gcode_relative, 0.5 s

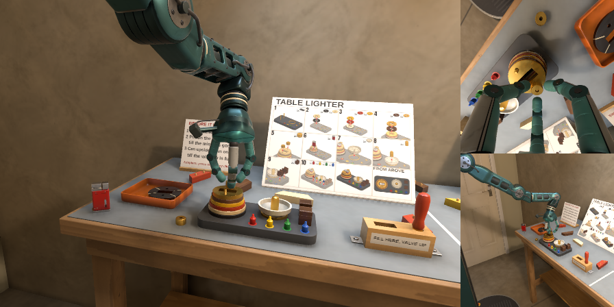R 556 -71 91, 6 3 -100, 90 43 7, 28, tips 0 -22 152, 19 11 152, -19 11 152. Base. Camera -19 -307 300, 90 37 -24, 39 -92 4

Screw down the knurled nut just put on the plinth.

G91 G1 X0.0 Y-0.3 Z-2.6 A0.0 B0.3 C59.0 S27.5
